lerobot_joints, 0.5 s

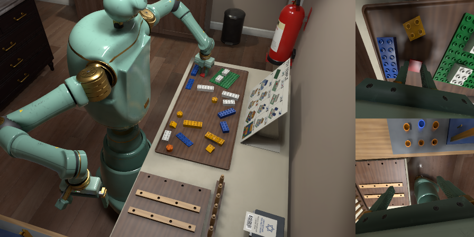R joints 106 131 -96 123 -134 118 -147, 158 -562 225, 0 0 -100, -99 -17 0, 110. L joints 71 84 -105 100 95 -61 -70, 327 502 22, 0 1 -100, 96 -29 0, 31. Torso joints 364. Base. Camera 546 -927 1091, -18 68 -72, 96 28 2
{"right_j1.pos": 106.3, "right_j2.pos": 131.2, "right_j3.pos": -95.7, "right_j4.pos": 123.5, "right_j5.pos": -134.1, "right_j6.pos": 117.6, "right_j7.pos": -147.0, "right_grip.pos": 100, "left_j1.pos": 71.2, "left_j2.pos": 84.3, "left_j3.pos": -104.9, "left_j4.pos": 100.1, "left_j5.pos": 94.6, "left_j6.pos": -60.9, "left_j7.pos": -70.0, "left_grip.pos": 28, "t1.pos": 363.6, "forward.pos": 0.0, "left.pos": 0.0, "turn_left.pos": 0.0}

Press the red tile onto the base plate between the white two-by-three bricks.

{"right_j1.pos": 106.4, "right_j2.pos": 131.1, "right_j3.pos": -95.7, "right_j4.pos": 123.5, "right_j5.pos": -134.1, "right_j6.pos": 117.6, "right_j7.pos": -146.9, "right_grip.pos": 100, "left_j1.pos": 74.8, "left_j2.pos": 85.9, "left_j3.pos": -100.9, "left_j4.pos": 100.8, "left_j5.pos": 100.4, "left_j6.pos": -69.8, "left_j7.pos": -70.3, "left_grip.pos": 19, "t1.pos": 363.6, "forward.pos": 0.0, "left.pos": 0.0, "turn_left.pos": 0.0}
